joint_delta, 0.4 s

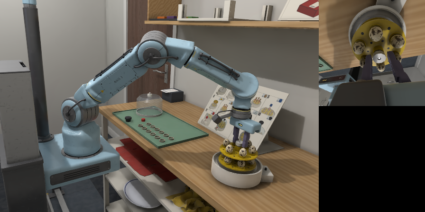R joints 60 46 28 76 -43 75 -48, 491 -428 139, 0 0 -100, -5 -100 0, 33. Torso joints 524. Base. Camera -208 -975 514, 53 80 -30, 84 -54 4

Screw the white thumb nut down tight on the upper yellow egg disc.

R564513594518422512063500 B500500500
